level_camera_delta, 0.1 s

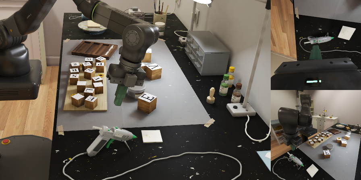R -27 576 932, -24 97 -9, 90 25 36, 0. Base. Camera 764, 2 49 87, 100 -5 0

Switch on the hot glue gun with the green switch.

R500527499499500500501 B500500500
